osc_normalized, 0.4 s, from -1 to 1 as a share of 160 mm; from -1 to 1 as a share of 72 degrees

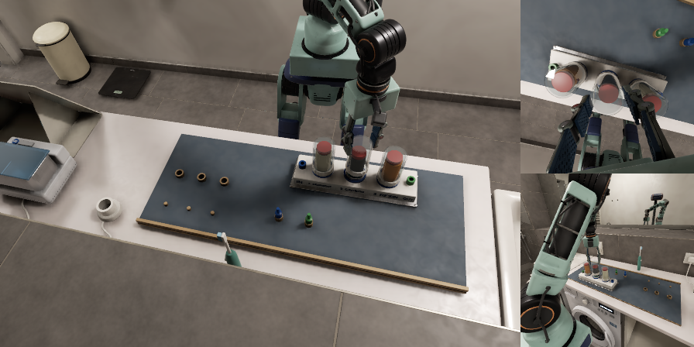R 466 132 185, 0 0 -100, 46 -89 0, 55. Base. Camera 1085 81 914, -55 -19 -81, -20 97 -9

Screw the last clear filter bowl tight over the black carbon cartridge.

[-0.004, -0.002, -0.046, 0.000, 0.000, 0.000, 0.28, 0.000, 0.000, 0.000]
